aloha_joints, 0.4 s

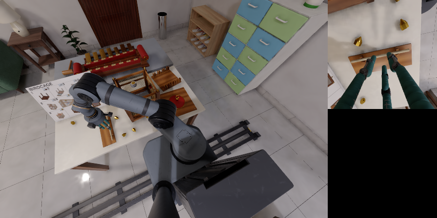R joints -20 -34 62 85 -10 39 -77, 455 402 69, -1 0 -100, -86 -51 1, 40. Torso joints 777. Base. Camera 0 142 874, 45 -20 -87, -41 -91 0
[-0.355, -0.591, 1.078, 1.477, -0.166, 0.685, -1.345, 0.32, 0.777, 0.000, 0.000, 0.000]

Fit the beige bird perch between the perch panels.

[-0.350, -0.584, 1.144, 1.453, -0.152, 0.637, -1.345, 0.32, 0.777, 0.000, 0.000, 0.000]
